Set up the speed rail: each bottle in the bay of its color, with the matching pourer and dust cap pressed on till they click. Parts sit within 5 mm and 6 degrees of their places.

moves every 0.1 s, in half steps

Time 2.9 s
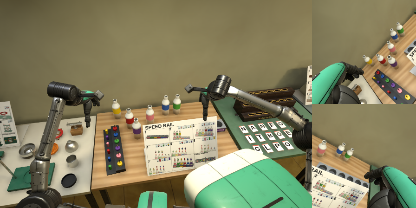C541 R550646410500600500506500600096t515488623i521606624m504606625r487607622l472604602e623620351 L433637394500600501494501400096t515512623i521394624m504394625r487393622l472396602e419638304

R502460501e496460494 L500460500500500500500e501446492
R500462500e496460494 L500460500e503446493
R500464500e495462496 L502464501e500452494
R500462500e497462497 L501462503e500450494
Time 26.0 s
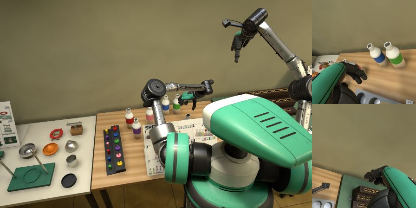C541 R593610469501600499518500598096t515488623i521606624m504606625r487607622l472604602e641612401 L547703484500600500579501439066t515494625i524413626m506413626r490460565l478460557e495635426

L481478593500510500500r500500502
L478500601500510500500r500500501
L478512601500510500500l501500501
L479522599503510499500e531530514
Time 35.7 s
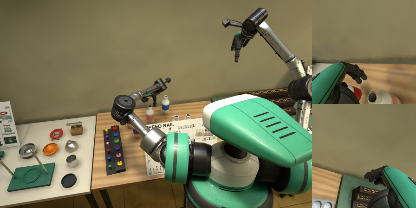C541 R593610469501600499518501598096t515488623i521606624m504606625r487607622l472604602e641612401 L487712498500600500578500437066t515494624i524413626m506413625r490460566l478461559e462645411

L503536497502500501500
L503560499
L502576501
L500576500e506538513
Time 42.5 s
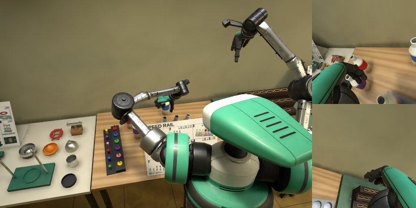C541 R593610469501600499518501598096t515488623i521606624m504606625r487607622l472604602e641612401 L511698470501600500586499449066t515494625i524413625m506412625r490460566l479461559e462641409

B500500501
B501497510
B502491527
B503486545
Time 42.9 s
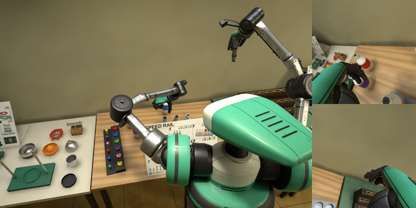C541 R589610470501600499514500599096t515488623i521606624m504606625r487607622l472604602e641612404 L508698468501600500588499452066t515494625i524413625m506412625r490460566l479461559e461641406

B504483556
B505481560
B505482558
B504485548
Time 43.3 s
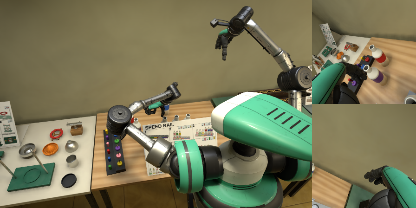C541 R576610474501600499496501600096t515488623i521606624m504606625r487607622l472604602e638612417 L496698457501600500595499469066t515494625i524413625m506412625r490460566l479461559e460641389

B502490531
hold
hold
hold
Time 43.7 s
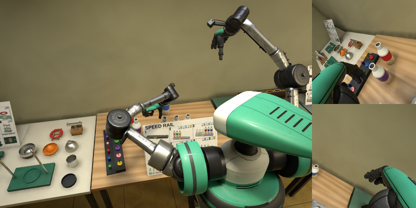C541 R572610474501600500492501600096t515488623i521606624m504606625r487607622l472604602e636612421 L493698454501600500596499473066t515494625i524413625m506412625r490460566l479461559e461641383

hold
hold
hold
E495512
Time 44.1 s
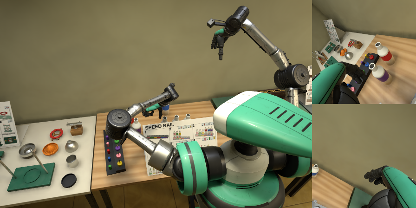C541 R572610474501600500492501600096t515488623i521606624m504606625r487607622l472604602e636612421 L493698454501600500596499473066t515494625i524413625m506412625r490460566l479461559e461641383

E484535
E472560
E468571
E474558
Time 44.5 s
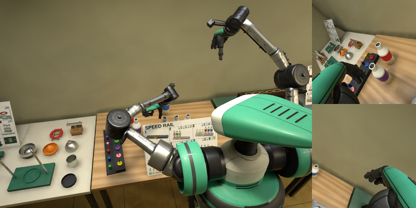C541 R572610474501600500492501600096t515488623i521606624m504606625r487607622l472604602e636612421 L493698454501600500596499473066t515494625i524413625m506412625r490460566l479461559e461641383

hold
hold
hold
hold
hold
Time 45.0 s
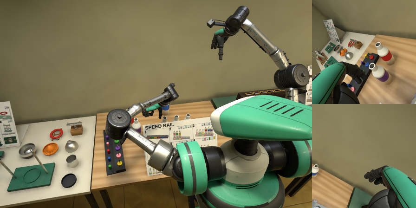C541 R572610474501600500492501600096t515488623i521606624m504606625r487607622l472604602e636612421 L493698454501600500596499473066t515494625i524413625m506412625r490460566l479461559e461641383

hold
L499500502
L491498509
L479500518
L462506534
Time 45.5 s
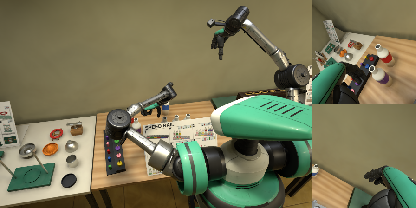C541 R572610474501600500492500600096t515488623i521606624m504606625r487607622l472604602e636612421 L490698457501600500596499472066t515494625i524413625m506412625r490460566l479461559e461641383

L445512548
L435518559
L431522563
L429524567e510508519
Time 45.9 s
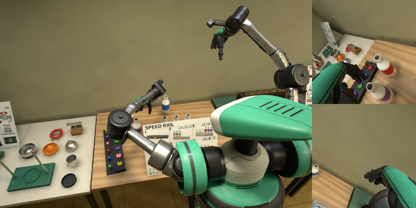C541 R572610474501600500492500600096t515488623i521606624m504606625r487607622l472604602e636612421 L476703469501600499596499473066t515494625i524413625m506412625r490460566l479461560e461644385

L427524566e512506520
L429524567e516512526
L429526567504500502500e518516530
L433524562
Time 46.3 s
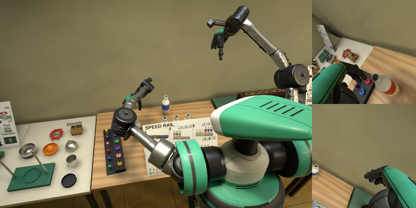C541 R572610474501600500492500600096t515488623i521606624m504606625r487607622l472604602e636612421 L460708483501600499596499473066t515494625i524413625m506412625r490460566l479461560e465646392

L442520555
L456516540
L472510528
L486504513
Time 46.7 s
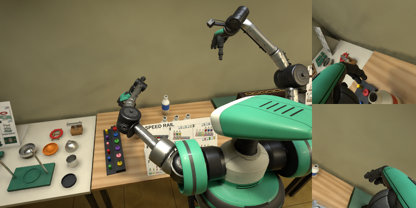C541 R572610474501600500492501600096t515488623i521606624m504606625r487607622l472604602e636612421 L452711490501600500596499473066t515494625i524413625m506412625r490460566l479461560e469650397

L495500504
hold
hold
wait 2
L505516498
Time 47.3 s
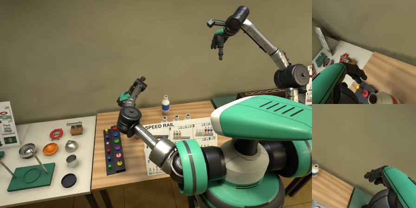C541 R572610474501600500492501600096t515488623i521606624m504606625r487607622l472604602e636612421 L451712490500600500596500473066t515494625i524413625m506412625r490460566l479461560e469650398

L509538496499500502500
L506564497
L502576501e508526511
L498578499e508526511
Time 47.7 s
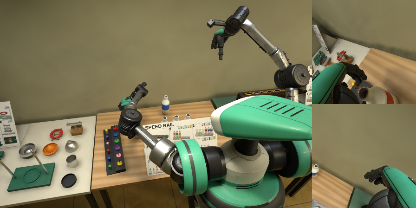C541 R572610474501600500492500600096t515488623i521606624m504606625r487607622l472604602e636612421 L453721490499600500596500473066t515494625i524413625m506412625r490460566l479461560e470655399

L500564500t500498500i500503500m500503500e507526508
L500544500t500495500i500505500m500505500e506520505
L500522500
Lt500496500i500505500m500505500
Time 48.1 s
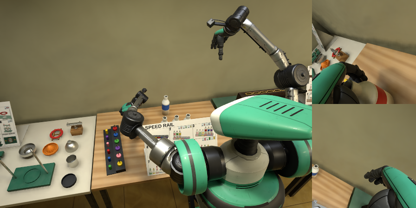C541 R572610474501600500492501600096t515488623i521606624m504606625r487607622l472604602e636612421 L452734490500600500596500473058t515490625i524417625m506417626r490460566l479461560e471659401

L500502500t500496500i500505500m500505500
Lt500496500i500505500m500505500
Lt500496500i500505500m500505500
Li500502500m500502500
Lt501487498i499506499m500506498r500500498l500500498
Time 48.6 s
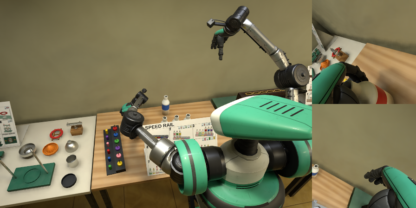C541 R572610474501600500492501600096t515488623i521606624m504606625r487607622l472604602e636612421 L452734490499600500596500473051t515488625i524422626m506422626r490460566l479461559e471659401

Lt501477496i499510498m500509497r500500497l501500497
Lt501475495i499511498m500511497
Lt501474495i499513498m500513497r500500497l501499497
Lr500500497
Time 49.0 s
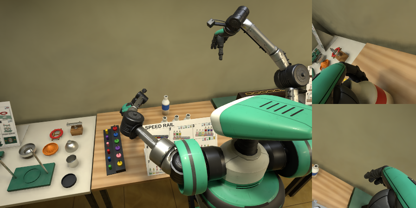C541 R572610474501600500492501600096t515488623i521606624m504606625r487607622l472604602e636612421 L452734490499600500596500472048t515486624i524423625m506422625r490460563l479461556e471659401

L501498498t502475495i498513498r500500497l500500498
Lr500500497l500500498
L498496499
Lr500499497l500499498
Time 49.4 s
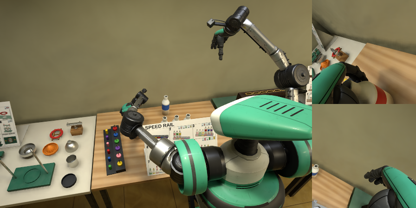C541 R572610474501600500492501600096t515488623i521606624m504606625r487607622l472604602e636612421 L452734490499600500596500472048t515486624i524423625m506422625r490460559l479460553e471659401

hold
hold
L504484497r499499498l500499499
L510468498500502500500
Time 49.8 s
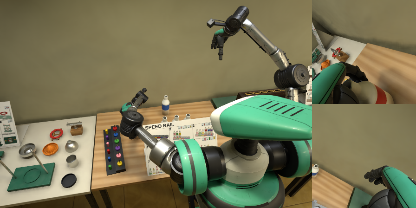C541 R572610474501600499492501600096t515488623i521606624m504606625r487607622l472604602e636612421 L453732490499600500596501472048t515486624i524423625m506422625r490459557l478459552e471659401

L535458498500504500500
L562458499500506500500r500498499
L586454504500508500500e511474508
L597452513500508500500e526470520
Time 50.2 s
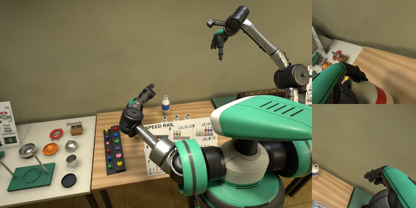C541 R572610474501600500492501600096t515488623i521606624m504606625r487607622l472604602e636612421 L467723491499600501595501468048t515486624i524423625m506422625r490457556l478458551e471654400

L601450519500508500500
L600452525498508499500
L600454530498508499500
L600456532500510500500e557484534
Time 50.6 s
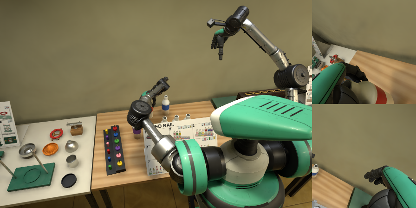C541 R572610474501600500492501600096t515488623i521606624m504606625r487607622l472604602e636612421 L488713497500600500593500462048t515486624i524423625m506422625r490457556l478458551e479650407

L600456532500510500500e565482536
L600456532500508500500e572484535
L602458529500508500500
L603456527500508500500
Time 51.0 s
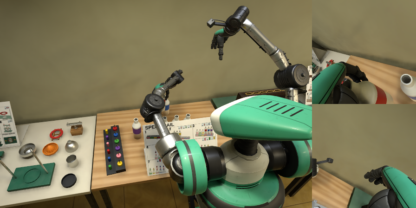C541 R572610474501600500492501600096t515488623i521606624m504606625r487607622l472604602e636612421 L509704504499600500590500456048t515486624i524423625m506422625r490457556l478458551e494647415

L602460520500508500500
L603460514500508500500
L605460503503508499500e570484512
L607462491503510499500
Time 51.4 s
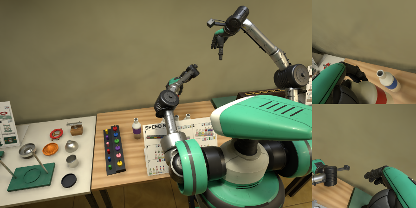C541 R572610474501600499492501600096t515488623i521606624m504606625r487607622l472604602e636612421 L532696507500600500587500451048t515486624i524423625m506422625r490457556l478458551e510645419

L604464473500510500500
L598472459500508500500
L592480445500508500500
L585490432500508500500e508476493
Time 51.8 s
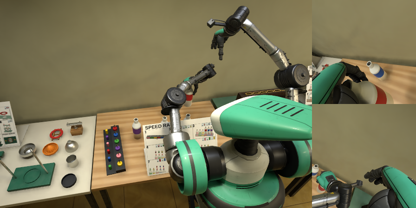C541 R572610474501600499492501600096t515488623i521606624m504606625r487607622l472604602e636612421 L553690498500600501584501445048t515486624i524423625m506422625r490457556l478458551e517641419

L576506420500508500500t503474495i499513498e501476494
L564522416498508499500
L548550426498508499500
L532574443498508499500
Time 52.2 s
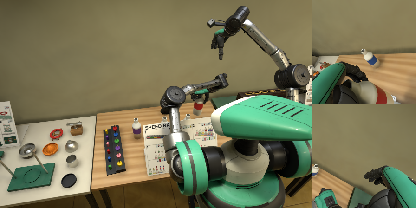C541 R573610474501600500492501600096t515488623i521606624m504606625r487607622l472604602e636612421 L566697482500600501580501440048t516486624i524423625m506422625r490457556l478458551e516639418

L519590465498508499500
L509592482498508499500e500534509
L504576493498506499500
L502550496498506499500
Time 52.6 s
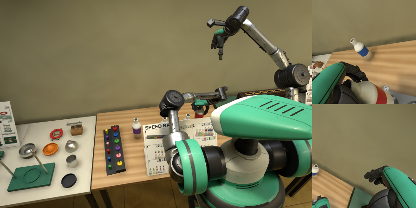C541 R572610474501600500492501600096t515488623i521606624m504606625r487607622l472604602e637612421 L568715479500600500577500436048t516486624i524423625m506422625r490457556l478458551e516646420

L499526497
hold
hold
hold
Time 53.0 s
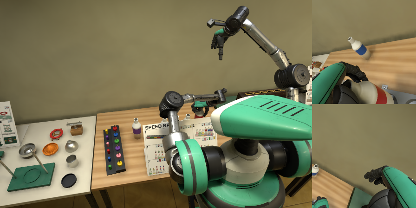C541 R572610474501600500492501600096t515488623i521606624m504606625r487607622l472604602e637612421 L568717479500600500576500436048t516486624i524423625m506422625r490457556l478458551e515648420

L504514502
L504530502500498500500
L504534502500486500500
L501526503500474500500
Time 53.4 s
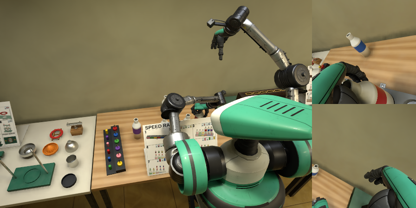C541 R572610474501600500492501600096t515488623i521606624m504606625r487607622l472604602e637612421 L569723479500600500581500441048t516486624i524423625m506422625r490457556l478458551e517651421

L500520500500468500500e524542506
L500518500502472501500e518548505
L501532498502494501500e501546503
L498540499500518500500e484528501
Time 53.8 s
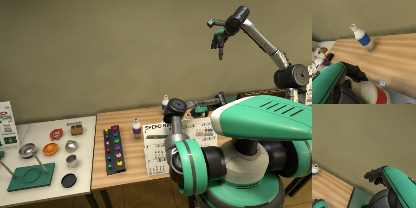C541 R573610474501600500492501600096t515488623i521606624m504606625r487607622l472604602e636612421 L569729479500600500587500450048t516486624i524423625m506422625r490457556l478458551e521660422

L498540499500530500500e478514500
L500528500500532500500
L501514498500520500500
L501504498
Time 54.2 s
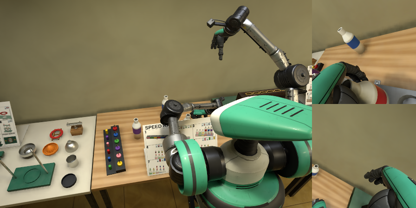C541 R572610474501600500492500600096t515488623i521606624m504606625r487607622l472604602e636612421 L568733479500600500577500436048t516486624i524423625m506422625r490457556l478458551e516661422

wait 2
L500502500t501480497i499510499m500510498
L500500500502500501500t500493500i500503500m500503500
L500498500t500501500i500499500m500499500
L500496500t500501500i500499500m500499500
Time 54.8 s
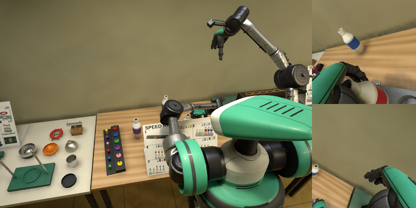C541 R572610474501600500492501600096t515488623i521606624m504606625r487607622l472604602e636612421 L568733479499600501577501436050t516487625i524422626m506422626r490457556l478458551e516661422

L500484500500502500500t500501500i500498500m500498500
L500464500500506500500t500502500i500498500m500498500
L500438500500512500500t500505500i500494500m500495500r500501501l500501501
L500420500499518502500t500506500i500492500m500493500r500501502l500502504e476454494
